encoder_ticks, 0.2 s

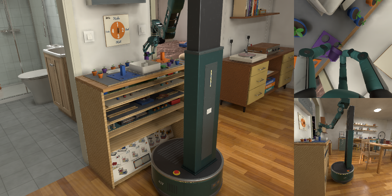R joints 23 27 80 4 -110 -42, 576 -126 940, 58 28 -76, 74 21 64, 24, tips 0 -44 153, 5 3 149, -8 5 151. Torso joints 769. Base. Camera -976 1150 1307, 72 -59 -37, -65 -76 -4
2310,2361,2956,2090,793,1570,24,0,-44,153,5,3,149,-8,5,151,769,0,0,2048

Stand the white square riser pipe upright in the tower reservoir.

2304,2375,2950,1995,781,1374,9,0,-35,152,0,0,147,-4,2,149,769,0,0,2048
